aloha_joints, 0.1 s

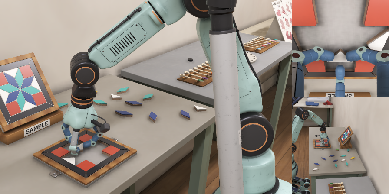R joints -38 9 113 -16 45 -12, 358 250 15, 12 0 -99, 49 87 6, 24, tips 0 -21 132, 18 9 132, -18 9 132. Torso joints 123. Base. Camera -327 895 597, 53 -75 -40, -80 -59 5
[-0.655, 0.149, 1.967, -0.285, 0.777, -0.217, 0.17, 0.000, -0.021, 0.132, 0.018, 0.009, 0.132, -0.018, 0.009, 0.132, 0.123, 0.000, 0.000, 0.000]

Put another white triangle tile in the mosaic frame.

[-0.630, 0.174, 1.920, -0.280, 0.784, -0.250, 0.18, 0.000, -0.021, 0.132, 0.018, 0.010, 0.132, -0.018, 0.010, 0.132, 0.123, 0.000, 0.000, 0.000]
